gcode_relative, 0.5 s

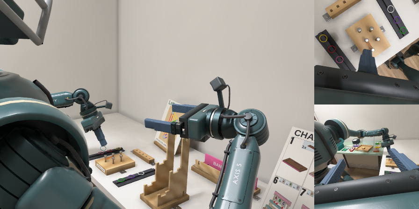R 391 -98 340, -32 95 -7, 94 32 9, 110. L 447 353 97, 29 -30 -91, -72 -70 0, 0. Base. Camera -9 -586 530, 59 77 -25, 80 -60 3

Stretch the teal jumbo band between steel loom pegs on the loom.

T2 G91 G1 X2.0 Y-74.4 Z-11.2 A0.0 B-0.2 C14.6 S0.0
